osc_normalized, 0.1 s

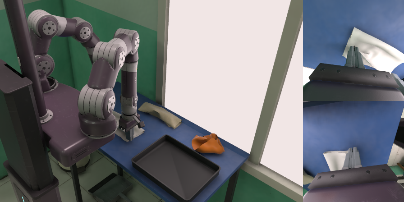R 316 -65 30, 0 0 -100, -100 -7 0, 2. L 361 158 36, 1 -3 -100, 27 -96 3, 2. Base. Camera -444 -913 1041, 60 56 -58, 69 -72 1

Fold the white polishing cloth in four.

[0.032, -0.005, 0.046, 0.000, 0.000, 0.000, 0.88, 0.039, -0.002, 0.055, 0.000, 0.000, 0.000, 0.90, 0.000, 0.000, 0.000]
